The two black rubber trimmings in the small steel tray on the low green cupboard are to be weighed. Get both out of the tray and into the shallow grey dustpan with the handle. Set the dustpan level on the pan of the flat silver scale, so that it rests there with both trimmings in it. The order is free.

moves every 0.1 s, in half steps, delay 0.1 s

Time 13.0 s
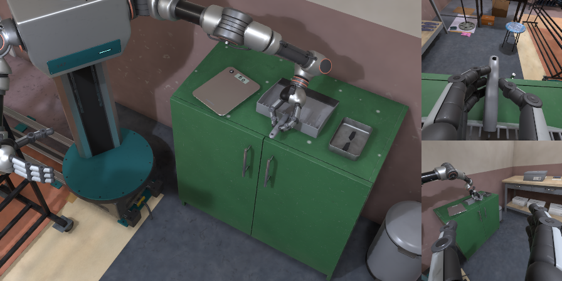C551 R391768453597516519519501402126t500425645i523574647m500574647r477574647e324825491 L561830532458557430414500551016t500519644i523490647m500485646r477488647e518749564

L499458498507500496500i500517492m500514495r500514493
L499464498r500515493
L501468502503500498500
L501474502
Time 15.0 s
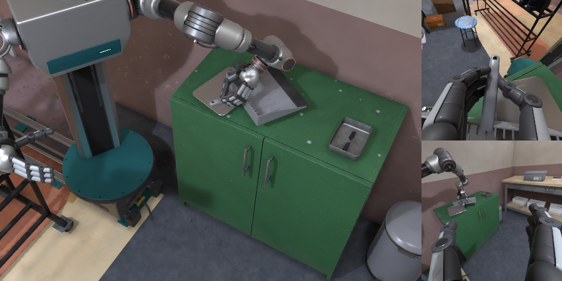C551 R391768453597516519519501402126t500425645i523574647m500574647r477574647e324825491 L510820556430562465456502590016t500518643i523490647m500485646r477488647e493734545

L413498549503534498500e448498472
L412498552504534500500
L412500552503536501500
L417504549500534500500
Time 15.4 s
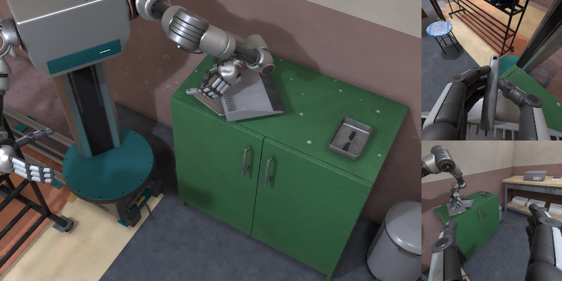C551 R391768453597516519519501402126t500425645i523574647m500574647r477574647e324825491 L491821568423562484480501598016t500518643i523490647m500485646r477488647e481734539

L435516540501526502500
L458530527503518501500t500476488i500516492r500517491
L480534513502510499500
L493528504
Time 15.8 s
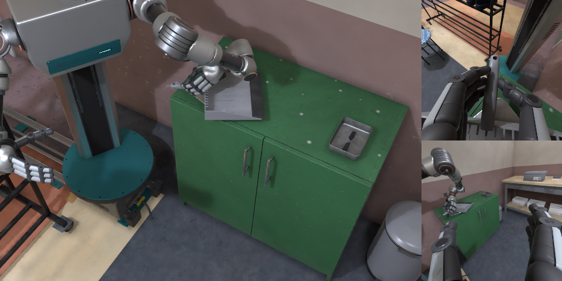C551 R391768453597516519519501402126t500425645i523574647m500574647r477574647e324825491 L480826574421561495494501600016t500518643i523490647m500485646r477488647e476739535

L498516501501502497500
hold
hold
hold
